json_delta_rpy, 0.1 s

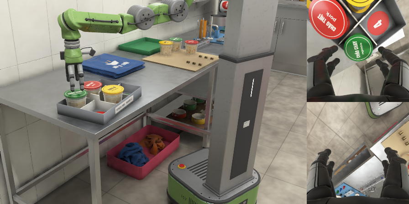R 296 -508 210, 0 0 -100, 40 91 0, 126, tips 18 -74 147, 18 74 147, -18 74 147, -18 -74 147. L 127 775 131, 0 0 -100, -96 27 0, 98, tips 19 57 147, 18 -57 147, -18 -57 147, -18 57 147. Base. Camera -1074 1274 610, 73 -55 -40, -59 -80 2

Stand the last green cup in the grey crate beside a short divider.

{"right": {"position": {"x": -1.6, "y": 0.6, "z": 0.8}}, "left": {"position": {"x": -1.4, "y": 0.7, "z": -0.3}, "rotation": {"roll": -0.1, "pitch": -0.2, "yaw": 0.0}}, "base": {"forward": 11.6, "left": -7.5, "turn_left": 0.8}}
